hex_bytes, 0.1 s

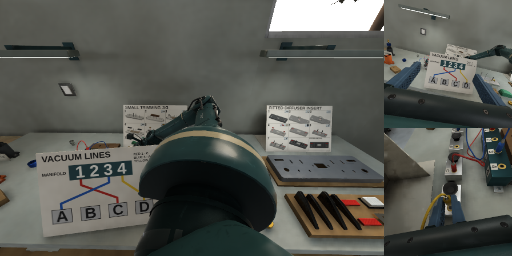R -339 499 469, -75 64 -19, -25 0 97, 14. L -368 176 -135, -10 7 99, 99 3 10, 110. Base. Head -79 32. Camera 576, 0 52 85, 100 0 0

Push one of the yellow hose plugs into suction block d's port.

800800800800800800FFF800800800800800800000800800800800800
